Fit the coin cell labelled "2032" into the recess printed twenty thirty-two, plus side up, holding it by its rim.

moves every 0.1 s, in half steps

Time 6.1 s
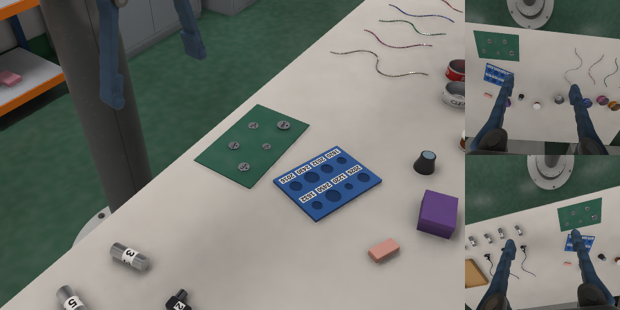C543 R475577367500600500566500575124e399520333 L551572434500600500566500575124e556523516

R500500500500500500460
R510512512500500500460
R527530530500502500460
R545552550
R558568565500504500460
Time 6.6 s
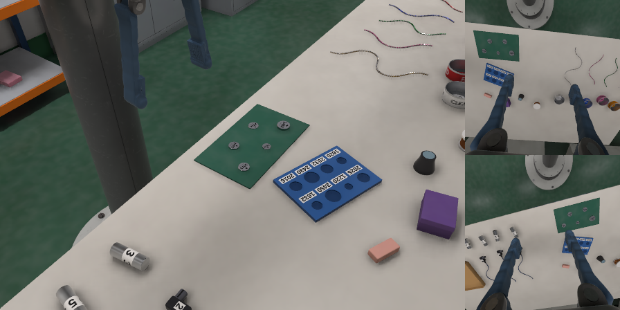C543 R480582372500600500566500575087e404522334 L551572434500600500566500575124e556523516

R562578572500504500460
R562584574500504500460
R562590572499502498460
R559594569499502498460e574568535
R553600562501502498460
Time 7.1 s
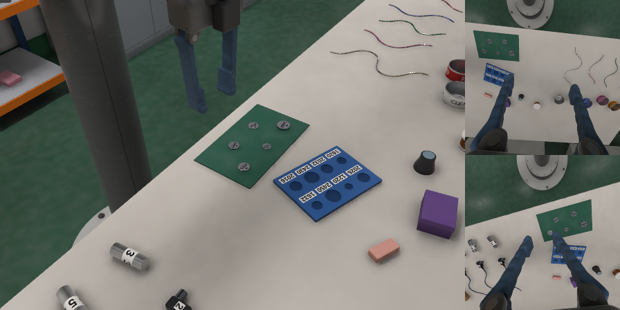C543 R492600386499600500568501573044e421532340 L551572434500600500566500575124e556523516

R549604557501504498481
R540606547
R531602535499504498500
R519588524
R510568514
